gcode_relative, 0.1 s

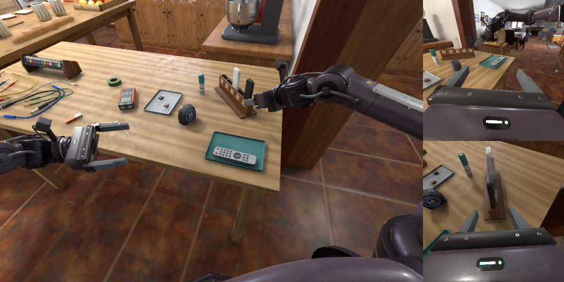R 612 -365 916, 78 9 -62, 11 -99 0, 70. L 525 89 940, -11 -99 -7, -99 11 -9, 110. Camera 130 -27 1318, 63 -22 -74, -33 -95 0

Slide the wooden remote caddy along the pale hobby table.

T1 G91 G1 X5.5 Y1.1 Z-5.9
